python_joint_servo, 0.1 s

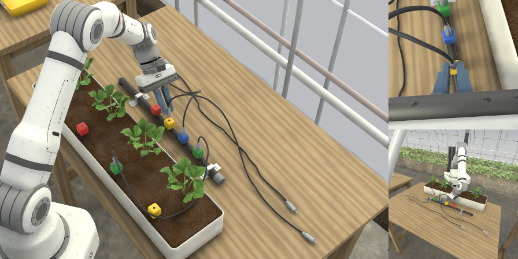R joints 8 48 89 -31 69 143, 565 -183 92, -41 -42 -81, -73 69 0, 10. Torso joints 511. Base. Camera -438 -504 1252, 62 15 -77, 24 -97 1
arm.servo_j([0.148, 0.841, 1.556, -0.542, 1.196, 2.501])
arm.gripper.move(0.010)
torso.move(0.511)
base.move(0.000, 0.000, 0.000)

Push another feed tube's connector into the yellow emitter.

arm.servo_j([0.148, 0.840, 1.557, -0.541, 1.196, 2.500])
arm.gripper.move(0.000)
